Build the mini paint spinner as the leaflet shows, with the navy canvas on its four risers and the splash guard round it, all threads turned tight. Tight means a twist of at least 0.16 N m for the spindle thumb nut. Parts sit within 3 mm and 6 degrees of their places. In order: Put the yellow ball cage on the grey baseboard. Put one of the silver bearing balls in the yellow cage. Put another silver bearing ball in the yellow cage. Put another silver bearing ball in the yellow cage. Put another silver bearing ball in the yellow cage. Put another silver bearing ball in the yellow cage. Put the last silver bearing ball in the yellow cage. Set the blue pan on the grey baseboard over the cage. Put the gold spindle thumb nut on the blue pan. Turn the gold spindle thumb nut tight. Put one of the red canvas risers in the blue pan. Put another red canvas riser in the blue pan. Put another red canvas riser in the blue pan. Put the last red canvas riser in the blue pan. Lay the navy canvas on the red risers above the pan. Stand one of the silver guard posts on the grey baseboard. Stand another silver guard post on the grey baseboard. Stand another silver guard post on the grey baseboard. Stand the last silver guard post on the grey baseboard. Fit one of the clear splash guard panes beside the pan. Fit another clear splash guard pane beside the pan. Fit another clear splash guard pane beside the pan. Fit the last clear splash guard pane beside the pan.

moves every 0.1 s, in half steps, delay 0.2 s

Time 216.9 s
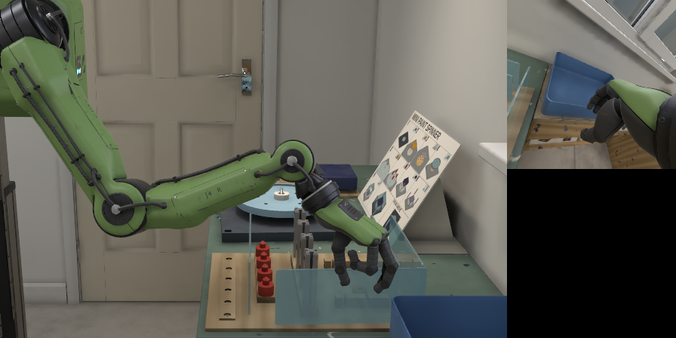C515 R545613514506600497591493460042t515518625i524575626m506575626r490540566e449588525

R513494587496466504500
R513494587496464504500
R512496586493464504500
R511498584494464502500
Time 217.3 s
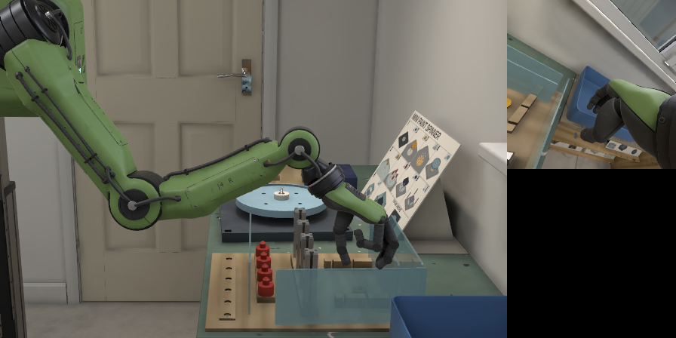C515 R548612533504600494599496485042t515518625i524575626m506575626r490540566e453588536

R511502584494466502500
R512508586493464501500
R512514586493464501500
R512516586493466501500
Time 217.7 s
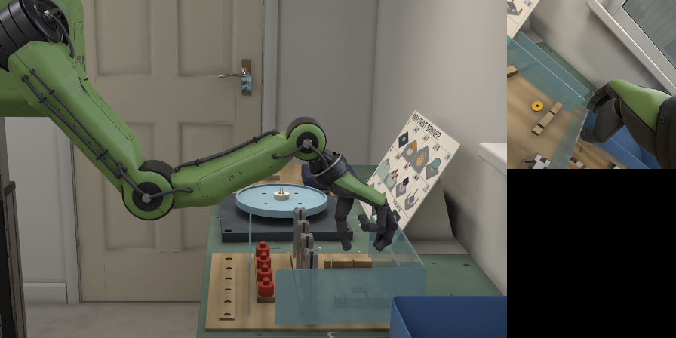C515 R551612550504599490599498512042t515518625i524575626m506575626r490540566e456587546

R512516583494468500500
R508520573494472500500
R505526560494476500500
R505534541497484500500
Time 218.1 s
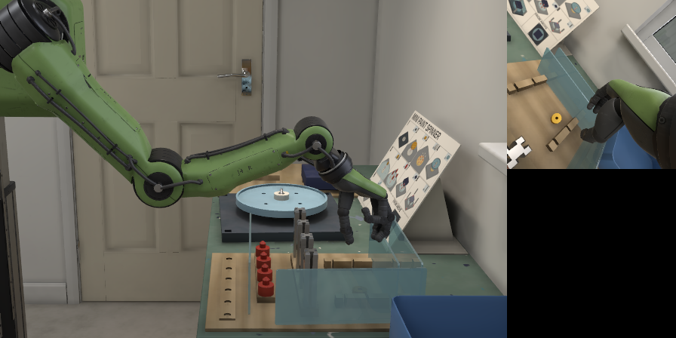C515 R554615568506599486593499537042t515518625i524575626m506575626r490540566e458585557

R503548524
R502566511
R498578504
R499566501
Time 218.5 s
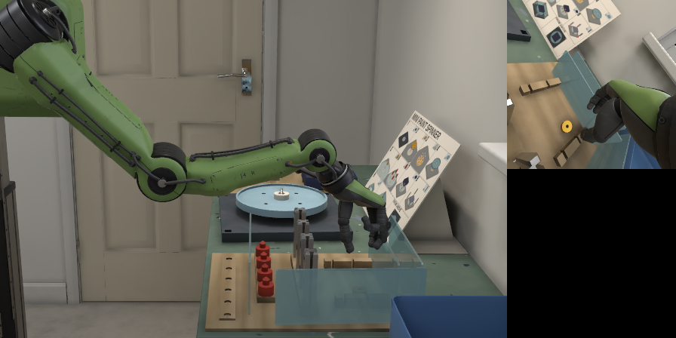C515 R555622575507599485589500545042t515518625i524575626m506575626r490540566e459583561

R500546500
R501524499m500501500
R501510499500500500500m500502500
hold
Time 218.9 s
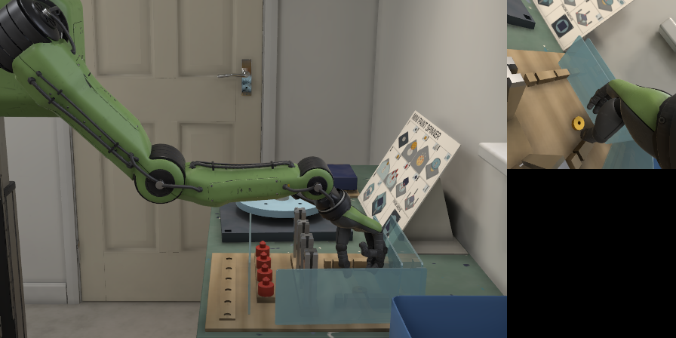C515 R554637576508598484589500545041t515518625i524575626m507574626r490540566e458584561

Rm499503500
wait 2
Rt500503499i500498499m500499499
Rt500508499i500496499m500496499r500500499
Rt501512498i500494499m500495499r500500497
Rt501511498i500495499m500496499
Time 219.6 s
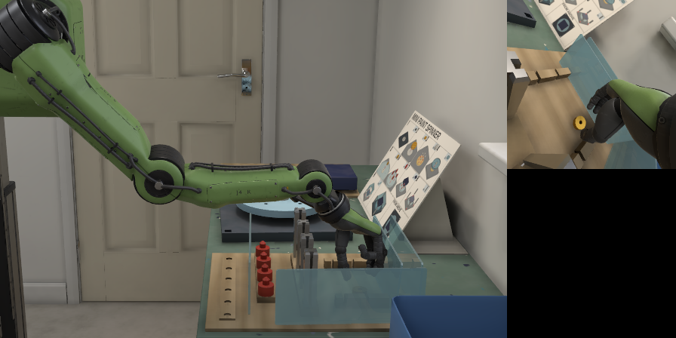C515 R554637576508598484589500545041t515519625i524575625m506574625r490540566e458584561

Rt501508498i500495499m500496499r500500497
Rt499493501i500502501m500502501r500500502
Rt499491502r500500503
hold
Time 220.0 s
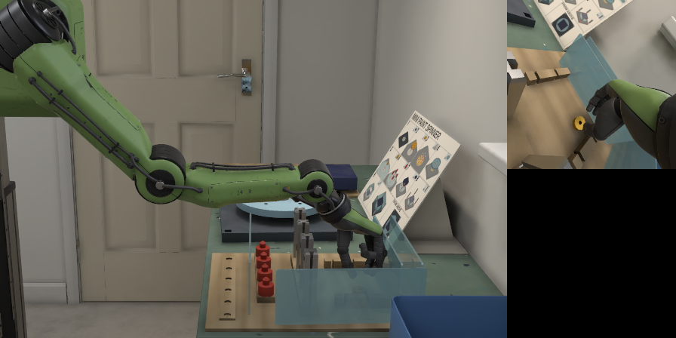C515 R554637576508598484589500545022t516531622i524568624m506568624r490540563e458584561

Rm500502501
hold
hold
R500512500500502500500m500501500
R500524500
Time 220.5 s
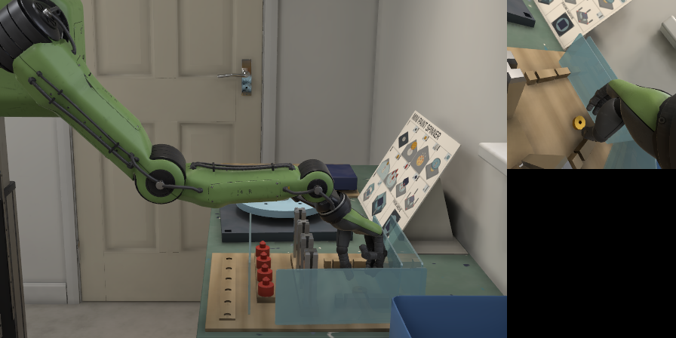C515 R554637576508598484589500545034t515522624i524571625m506571626r490540566e458584561

R500534500500502500500m500501500
R501536499
R501532499500502500500
R503524500m500502500
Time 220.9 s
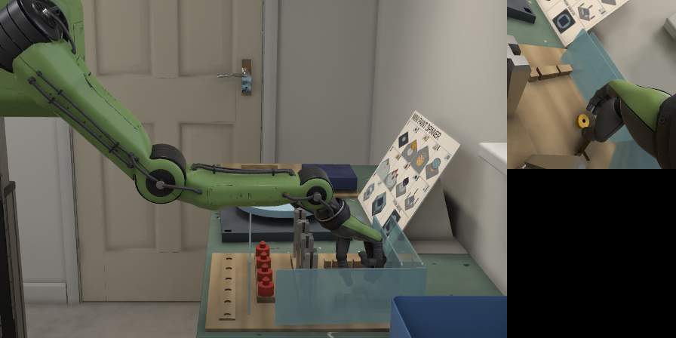C515 R554642576508599485590500544034t515522624i524571625m506571625r490540566e459584561

hold
hold
hold
Rt500505500i500495500m500496500
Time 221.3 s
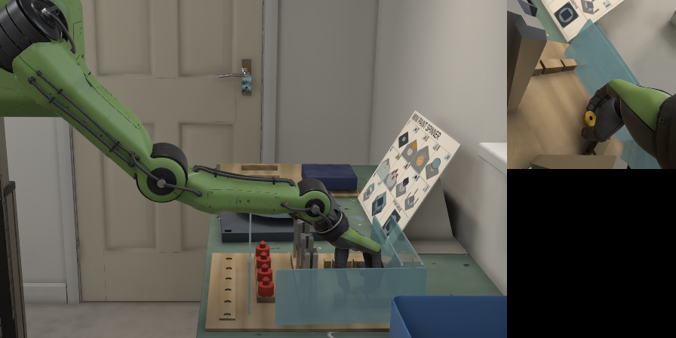C515 R554646576508598485590499544034t515522624i524571625m507570625r490540566e459583560

Rm500495500
Ri500495500m500495500
Rt500504500i500495500m500495500
R499502499t500499500i500495500m499500500
Ri500494500
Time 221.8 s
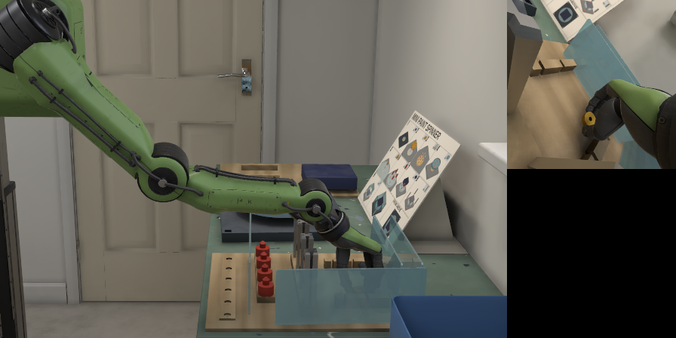C515 R555646576508598485590499544026t515526624i524567625m507566625r490540566e460583561

Rt500505499i500498499m500497499
Rt501512497i499497498m500494498r500500498
Rt502518496i499495498m500492498r500500497
Rt501516496i499494498
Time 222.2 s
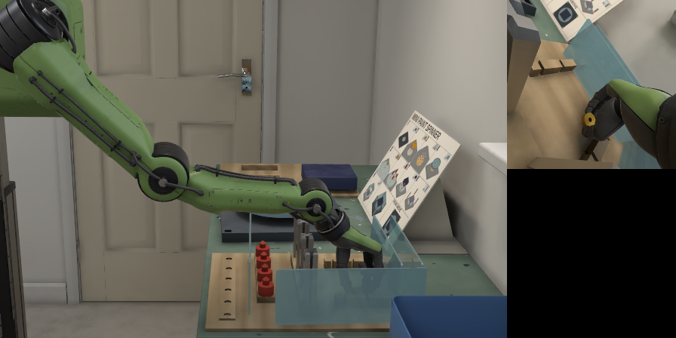C515 R555646576508599485590500543025t515525625i524563626m506565625r490540566e460583560

Rm500493497r500500497
Rt501514496r500500497
Rt501509498i499496499m500494498
Rt501511497i499495499r500500497
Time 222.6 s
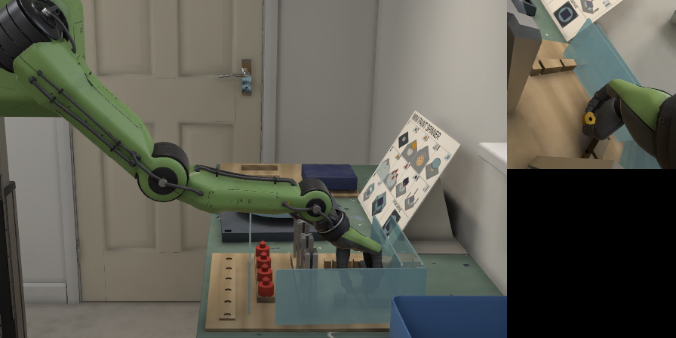C515 R554646576508599485590500543022t515528624i524564625m506564626r490540563e460583560

Rt501513497m499493498
R500492500t501514496i499494498m499492497r500501497
R501472499
R503446500500498500500t500510498i499496499m500494498r500501498
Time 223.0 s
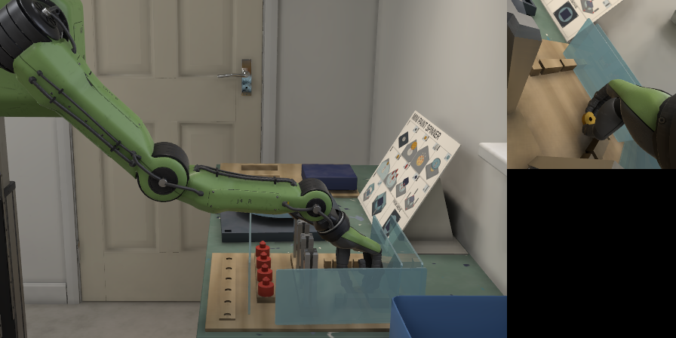C515 R554646576508599485590500543022t515527624i524564625m507564625r490540559e460583560

R501420501r500501499
R499410499500498500500
R497412497t500511497r500501499
R489426491501502501500t500513496i500494498m500493497
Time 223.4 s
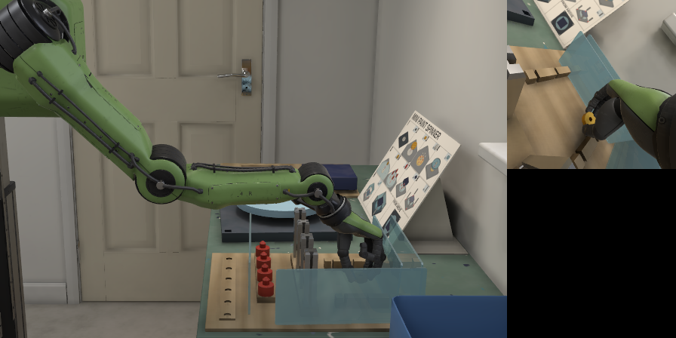C515 R555636576508599485590500544022t515527624i523564625m506564626r490542557e458584561

R480440483503506503500t501514496m500492497
R465452470505512503500
R449450457505520503500
R437452447508526503500
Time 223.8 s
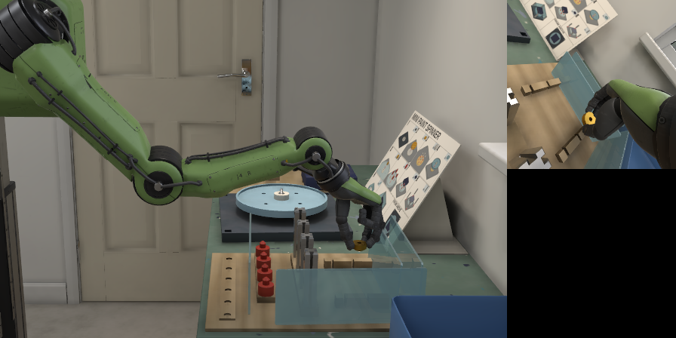C515 R552620574507599486590500543022t515527624i524563625m506564625r490543556e457585561

R431454444510530505500
R430460442510532505500
R431468444508532503500
R437476447508532503500
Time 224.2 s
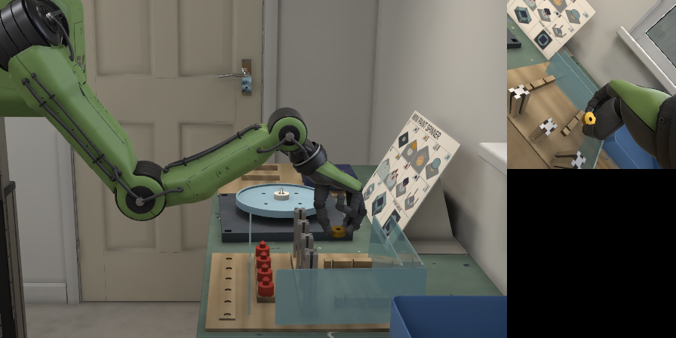C515 R539609564503600491596500526022t515527624i524563625m506564625r490543556e449592556

R441482451508532503500
R451488460507526502500
R466494471506520500500
R481496482503512500500
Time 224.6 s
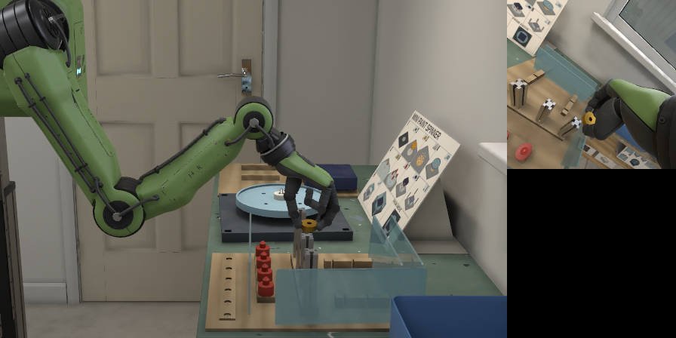C515 R526604554500600497600500506022t515527624i524563625m506564625r490543556e441597548

hold
Rt501512497i499496499m499493497
Rt501510498i499497500m499494498
hold
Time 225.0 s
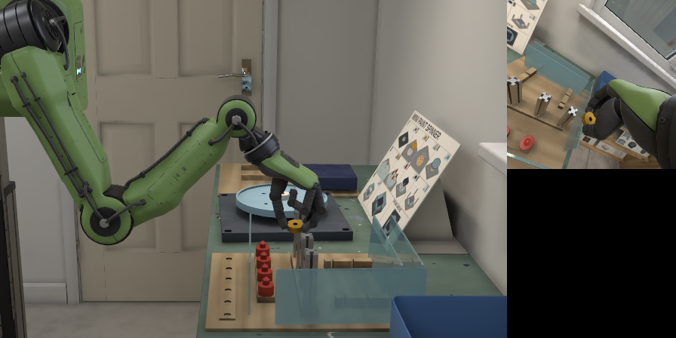C515 R520603549500600500600500493022t515527624i524563625m506564625r490543556e438598545

R500500500i499496499 B500500501
Rt500510498 B500500503
B500500505
B497500503
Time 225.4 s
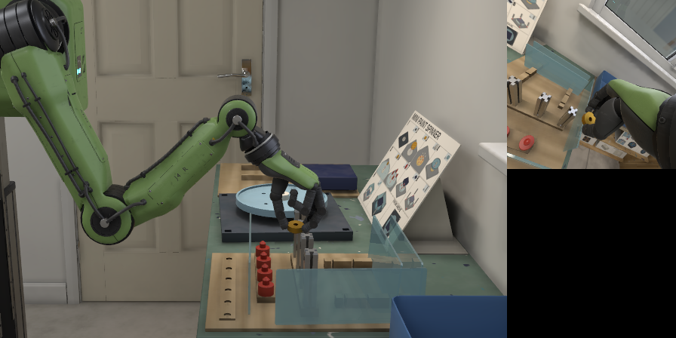C515 R520603549500600500600500493022t516527624i524564626m506564626r490543556e438598545

B486500501
B471500500
B459500500
B455500500
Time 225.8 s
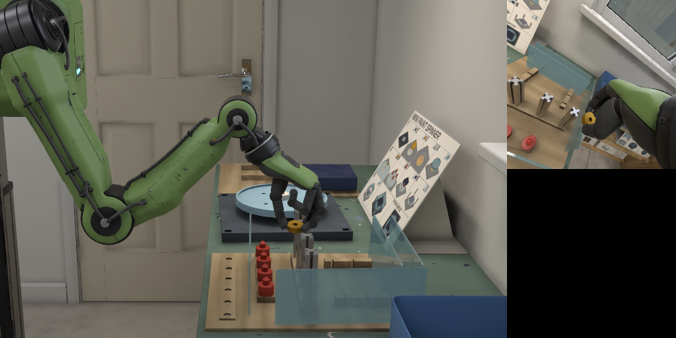C515 R519603550499600500600501494022t516527624i524564625m506564626r490543556e436598545

B460500500
B473500500
hold
B499500504
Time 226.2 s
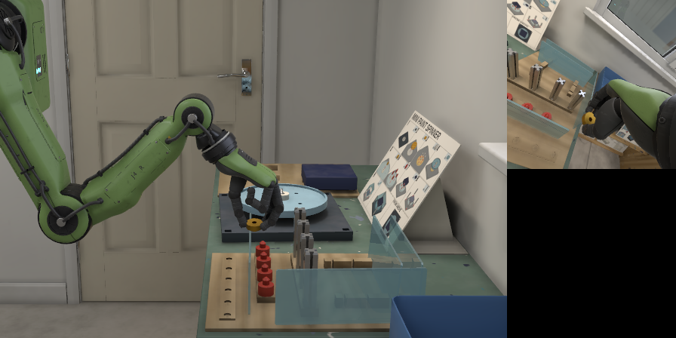C515 R499602550500600500600500494022t516527625i524564625m506564626r490543556e418598545

B501500511
B500500520
B500500527
Rt499510497 B500500534
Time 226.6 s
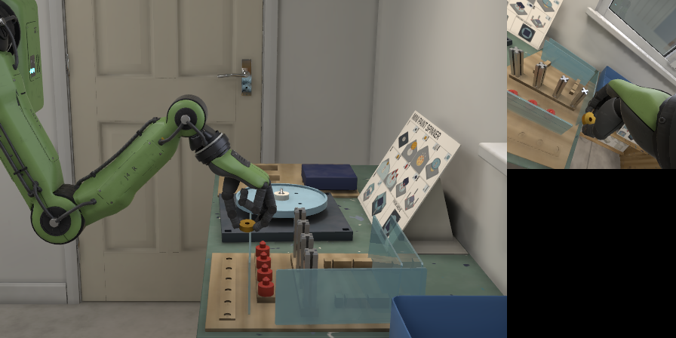C515 R499603551500600500600500496022t516527625i524564625m506564626r490543556e416598546

B500500540
B500500547
R500500503 B500500553
B500500558
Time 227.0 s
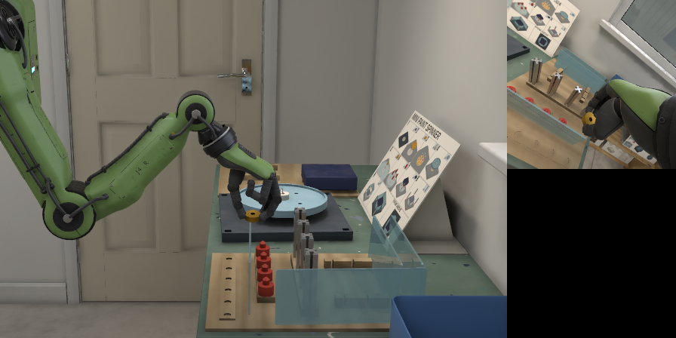C515 R501603565500600500600500505022t515527624i524564625m506564626r490543556e420598551

B500500563
B500500568
B500500572
B500500575
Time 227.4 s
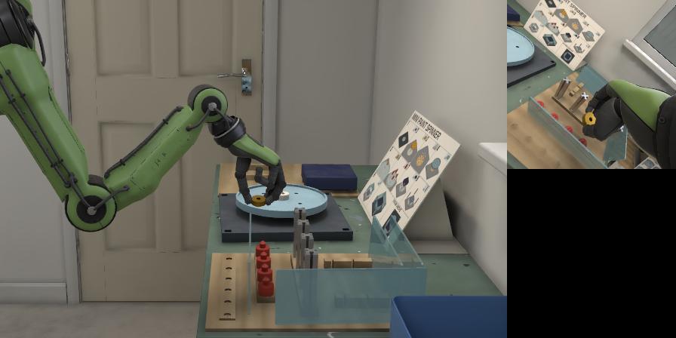C515 R503603586500600500598500520022t515527624i524564625m506564626r490543556e426598562

B500500578
B500500581
B500500583
B500500584
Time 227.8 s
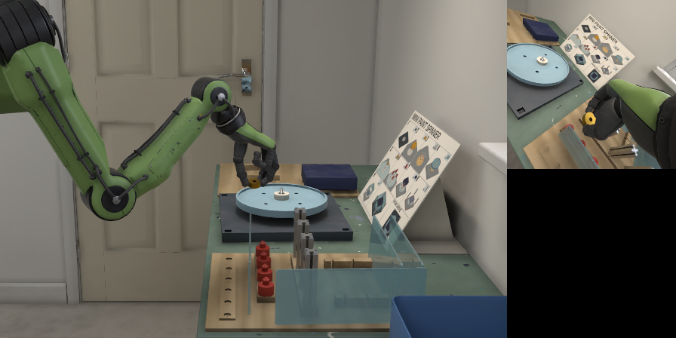C515 R500603622500600500590500544022t515527624i524564625m506564626r490543556e431598577

B500500585
B500500584
R499498501 B500500584
Rm500493497 B500500582
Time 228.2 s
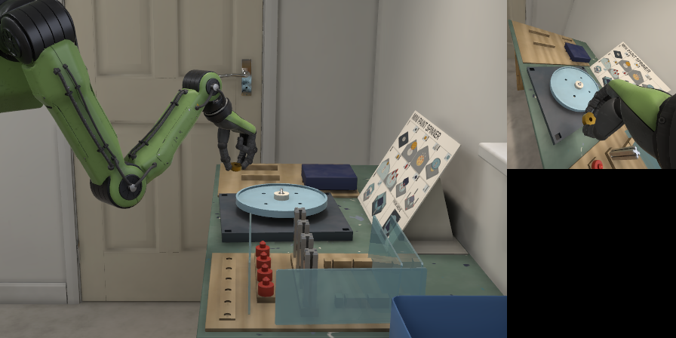C515 R490603651500600500578500563022t515527624i524564625m506564626r490543556e432598595

B500500580
B500500577
B500500574
B500500569
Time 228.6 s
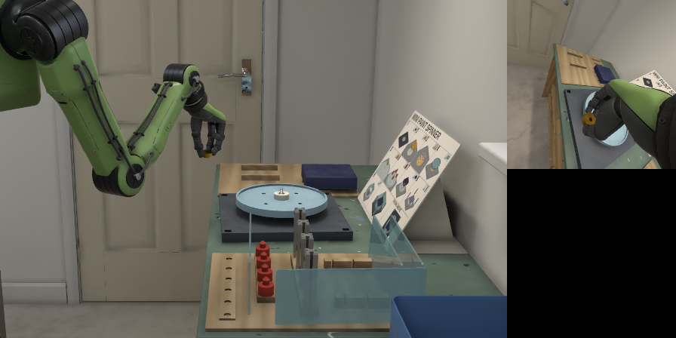C515 R468603684500600500558500582022t515527624i524564625m506564625r490543556e428598612

B500500565
R500500500 B500500561
B500500555
B500500549
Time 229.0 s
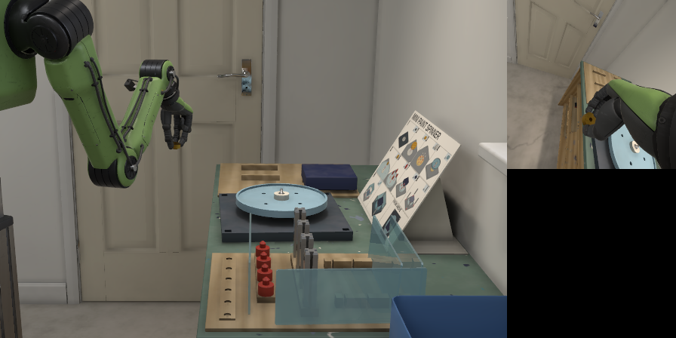C515 R448603703500600500541500591022t515527624i524564625m506564625r490543556e422598626

B500500542
R500500497 B500500536
B500500529
B500500522
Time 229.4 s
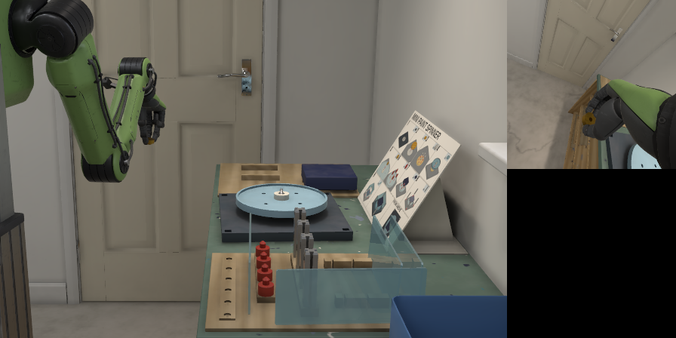C515 R427603716500600500525500597022t515527624i524564625m506564625r490543556e416598635

R500498500 B500500515
B500500508
hold
R501500499
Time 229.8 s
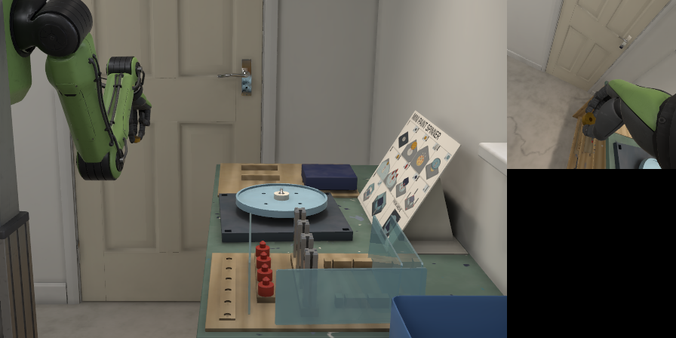C515 R418603720500600500518500598022t515527624i524564625m506564625r490543556e413598638

hold
hold
R503500500500502500500
R517504495500506500500
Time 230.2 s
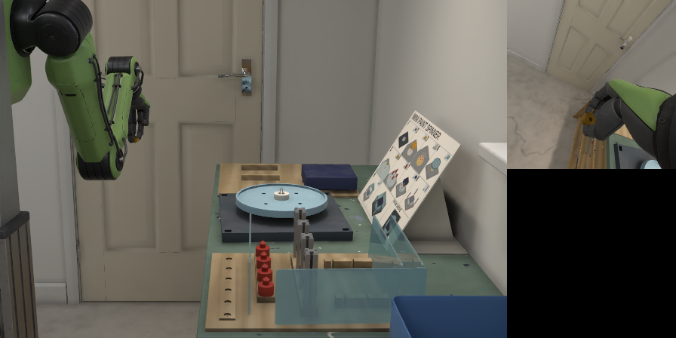C515 R418603721500600500517500598022t515527624i524564625m506564625r490543556e413598639

R536508489499514499500
R559510482500522497500t501510498
R578514479499530496500
R586516477499532496500
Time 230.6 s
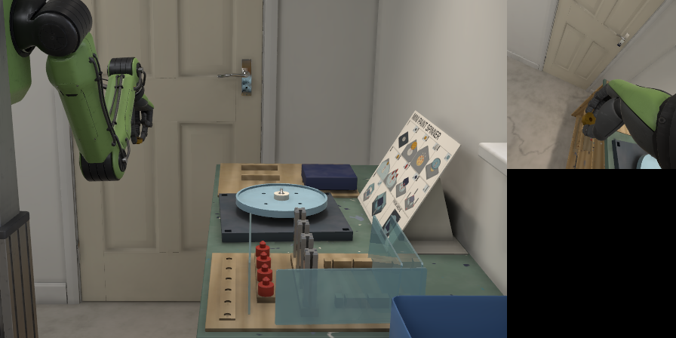C515 R422604719500600500523500597022t515527624i524564625m506564625r490543556e416599637

R589516474499534496500
R591516473498536494500
R589516474496536496500
R588516478497534497500
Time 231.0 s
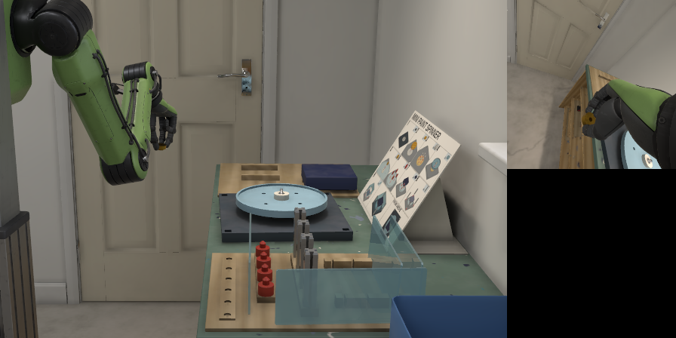C515 R439607715503600499545500589022t515527624i524564625m506564625r490543556e430598631

R586516477497534497500
R585516475497536497500
R587514474496536496500
R586514477496534496500
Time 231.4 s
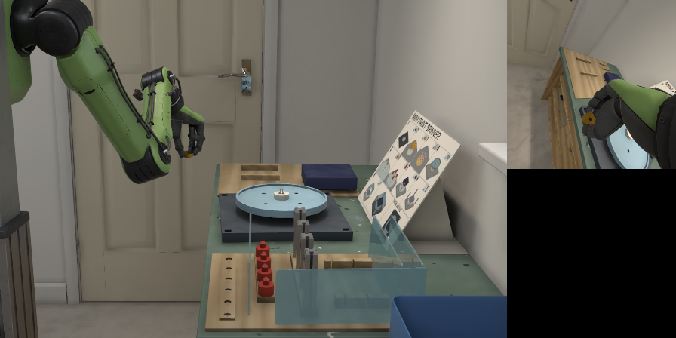C515 R458611709505600495567500574022t515527624i524564625m506564625r490543556e442594626

R582514478497534497500
R582514478497536497500t500512497i499496499m500493497
R581512476497536497500t501514497i499495499m500492497
R584514477496536498500t501515496m500492496
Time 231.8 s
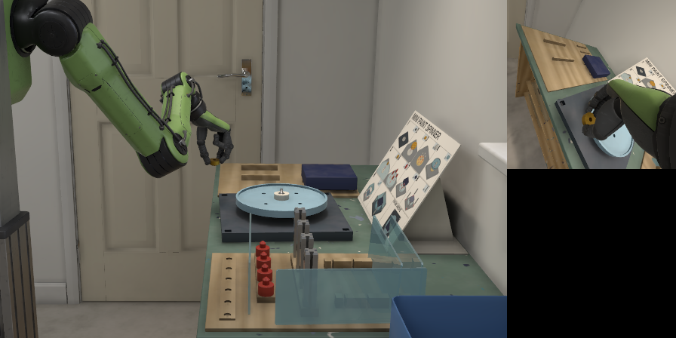C515 R476615704505600492584500554022t515527624i524564625m506564625r490543556e452589624

R585514475495534497500
R588514475495534497500t500514496
R591516473496534498500
R591514476497530497500
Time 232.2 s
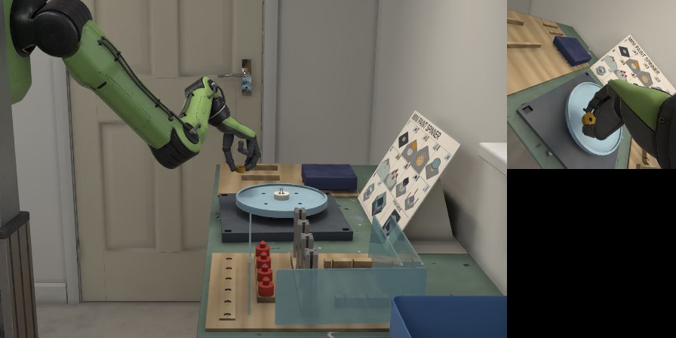C515 R494618699503599487595501530022t515527624i523564626m506564625r490543556e458584626

R585514475497524497500
R565510480496516498500
R542506484499508499500
R522502491499504499500
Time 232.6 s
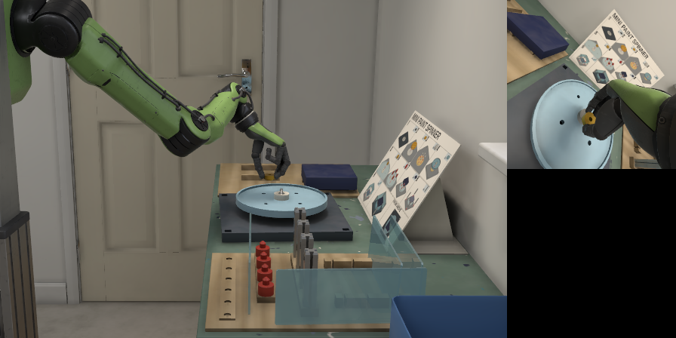C515 R513622694501599484600500508022t515527624i523564626m506564625r490543556e463578630

Rt500511497m500493497
Rt500509498i500497499m500494498
hold
hold
